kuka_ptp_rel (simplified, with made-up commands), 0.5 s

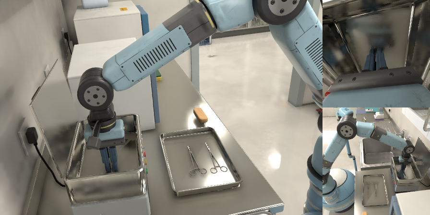R joints -90 32 -2 86 1 62 91, 181 710 126, 0 0 -100, 7 100 0, 9. Camera -457 665 623, 87 -14 -48, -20 -98 -7

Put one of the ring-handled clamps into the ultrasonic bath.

GRIP(20.4)
